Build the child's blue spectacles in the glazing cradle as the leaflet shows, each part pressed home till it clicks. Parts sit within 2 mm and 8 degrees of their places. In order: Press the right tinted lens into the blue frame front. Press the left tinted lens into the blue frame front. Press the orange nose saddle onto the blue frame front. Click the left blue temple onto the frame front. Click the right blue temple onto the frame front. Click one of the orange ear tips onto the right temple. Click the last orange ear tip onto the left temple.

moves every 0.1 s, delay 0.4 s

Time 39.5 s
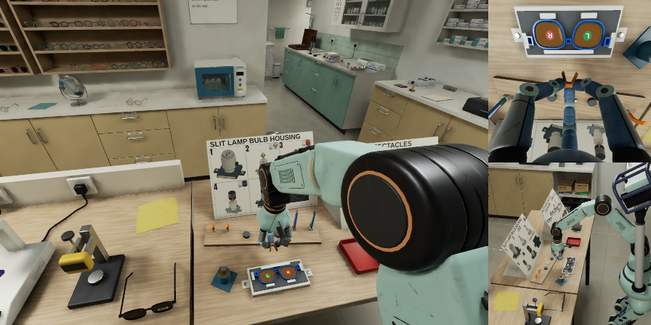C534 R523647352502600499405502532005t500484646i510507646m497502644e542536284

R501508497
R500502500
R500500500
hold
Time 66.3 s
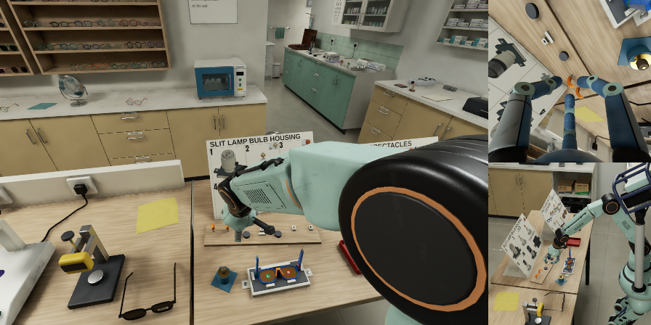C535 R496636362498592540412517456028t500478647i519511647m481511647e534531274

R496505504501501500500
R499502501
hold
hold
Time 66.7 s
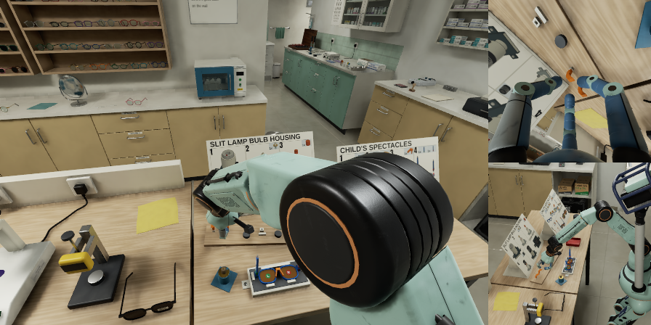C535 R487642369504590543410522462028t500478647i519511647m481511647e526539281

R501508504500499500500
R501516507500498500500
R501520509500498500500
R501519510
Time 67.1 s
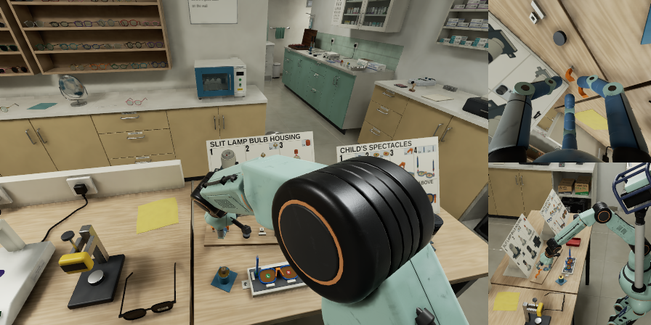C535 R486643370504590544409522464028t500478647i519511647m481511647e525540282

R501517508500499500500
R501513505
R500506503
hold
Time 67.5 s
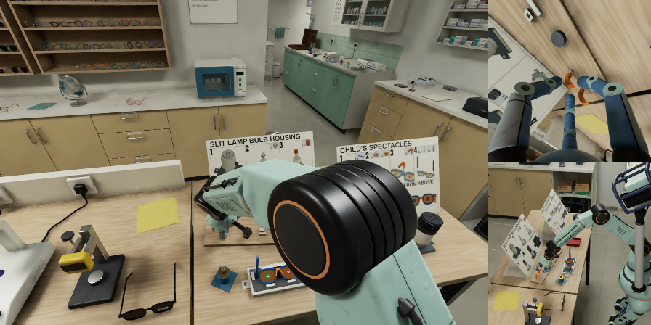C535 R486649372503590544410522461028t500478647i519511647m481511647e524543285

R500500500
hold
Rt500506500i496497500m505497500
hold
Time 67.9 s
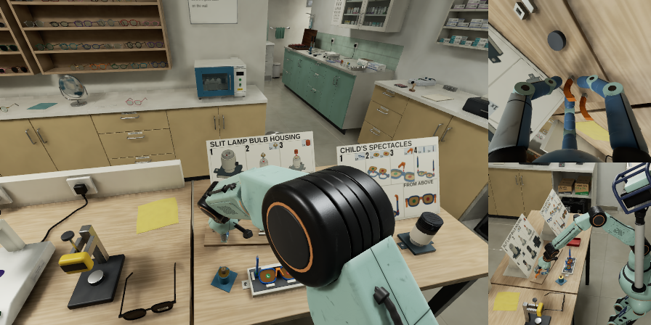C535 R487654375503590544411522461028t500478647i519511647m481511647e523547289

Rt500506500i496497500m505497500
Rt500506500i495497500m505497500
Rt500506500i495498500m505497500
Rt500506500i495497500m505497500
Rt500502499i495497499m506497499
